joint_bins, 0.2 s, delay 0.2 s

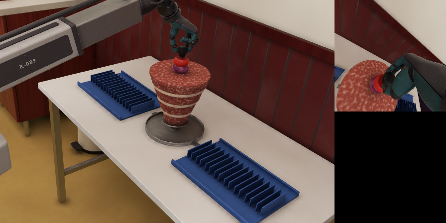R joints 19 103 203 -9 -67 15, 780 -268 349, 1 0 -100, 84 -55 0, 33, tips 16 23 121, 25 70 124, 6 73 123, -9 30 75, -17 31 66. Torso joints 632. Base. Camera -418 -869 886, 76 40 -52, 51 -86 7

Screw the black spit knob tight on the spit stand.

120 126 156 99 83 209 50 127 126 129 128 128 128 128 128 128 128 128 127 127 127 125 128 128 128 128
